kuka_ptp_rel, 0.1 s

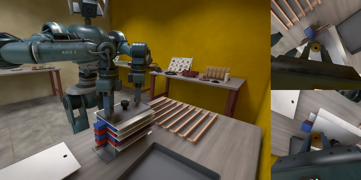R joints 79 48 -81 99 84 -93 -162, 473 -230 183, -2 0 -100, -53 85 1, 32. L joints 69 -7 -63 65 58 -105 102, 489 -77 182, -1 -1 -100, 63 -77 0, 33. Torso joints 467. Base. Camera 828 -519 406, -59 74 -31, 78 63 2

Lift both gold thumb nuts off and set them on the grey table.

R: PTP_REL {A1 0.82, A2 -0.02, A3 0.43, A4 0.01, A5 0.70, A6 -0.96, A7 0.04}
R: GRIP(23.4)
L: PTP_REL {A1 2.00, A2 0.51, A3 -1.47, A4 0.20, A5 2.79, A6 0.31, A7 0.92}
L: GRIP(23.1)
